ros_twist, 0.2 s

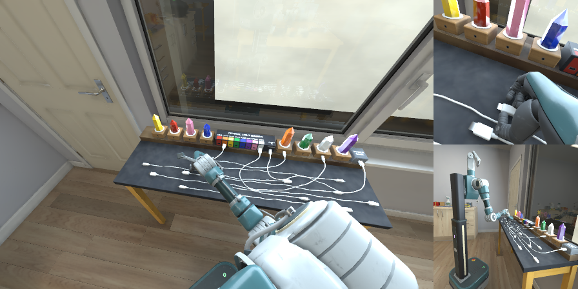R 574 -208 9, 30 32 -90, 74 -68 0, 12, tips 18 28 107, 18 66 108, 6 44 76, -10 40 69, -21 39 62. Base. Head -35 48. Camera 117 -48 693, 55 -38 -75, -57 -82 0

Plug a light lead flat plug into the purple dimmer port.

twist: {linear: {x: -0.056, y: -0.057, z: 0.034}, angular: {x: 0.00, y: 0.00, z: 0.00}}
gripper: {position: 0.012}
thumb: {thumb_x: 0.000, thumb_y: 0.000, thumb_z: 0.000}
index: {index_x: 0.000, index_y: 0.000, index_z: 0.000}
middle: {middle_x: 0.001, middle_y: -0.001, middle_z: -0.007}
ring: {ring_x: 0.000, ring_y: -0.001, ring_z: -0.006}
little: {little_x: -0.002, little_y: 0.000, little_z: -0.005}
cmd_vel: {linear: {x: 0.000, y: 0.000}, angular: {z: 0.00}}
head: {pan: 0.00, tilt: 0.00}
